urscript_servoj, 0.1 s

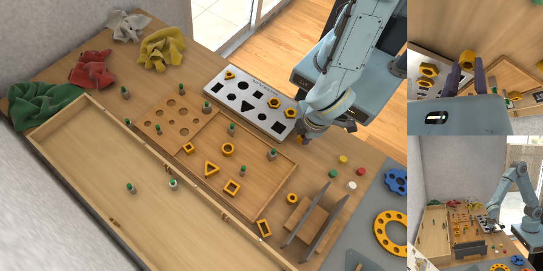R joints -8 26 7 123 -15 37 51, 461 96 47, 0 0 -100, 66 75 0, 26. Torso joints 455. Base. Camera 918 157 737, -35 -36 -87, -68 73 -3
servoj([-0.1314, 0.4513, 0.1271, 2.1429, -0.2612, 0.6425, 0.8858])
rq_move(164)
set_torso([0.455])
set_base([0.000, 0.000, 0.0000])

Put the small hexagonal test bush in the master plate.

servoj([-0.1224, 0.4446, 0.1287, 2.1427, -0.2619, 0.6506, 0.8743])
rq_move(255)
